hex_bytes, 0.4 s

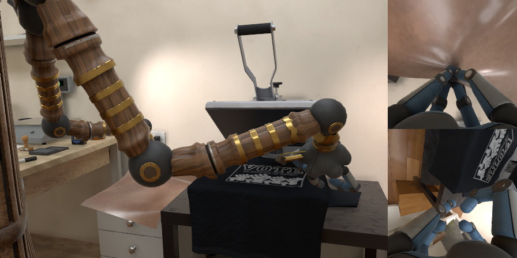R 351 326 956, 19 76 62, 68 -56 49, 14, tips 0 0 179, 34 0 132, 0 34 133, -35 0 132. L -209 499 1769, 15 89 43, -88 32 -35, 1, tips 0 12 182, 11 5 184, 4 -9 183, -7 -2 182. Camera 1222, -1 16 99, 100 4 0

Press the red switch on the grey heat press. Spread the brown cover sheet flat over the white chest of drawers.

8018057F8800800800ECA8008008008008008008008008008008008006B76AC9BE8008007FFFFF800800800800800800800800800800800800
